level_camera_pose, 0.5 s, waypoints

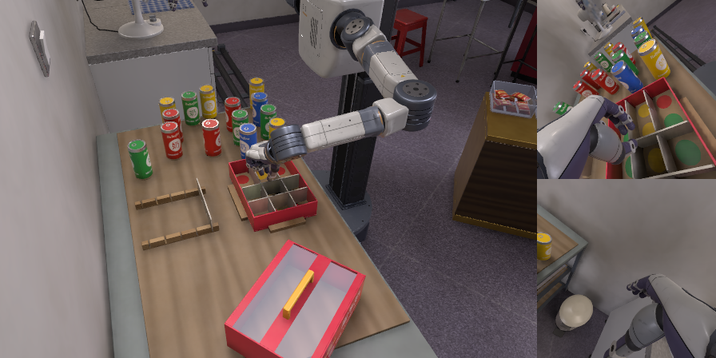R -287 515 1537, 0 100 0, -94 0 -34, 96, tips 15 -12 123, 21 106 124, 4 106 125, -13 107 122, -28 104 102. L -6 734 861, -4 100 8, 51 9 -85, 13, tips 15 -33 124, 24 -61 126, 6 -61 125, -10 -41 66, -21 -39 59. Camera 1649, 0 66 75, 100 0 0
R428629634500600500406500466096t500500500i500500500m500500500r500500500l500500500 L499684465496600508551509415013t500500500i500500500m500500500r500500500l500500500

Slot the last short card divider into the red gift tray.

L480679458492600504591509459013t500501500i500499500
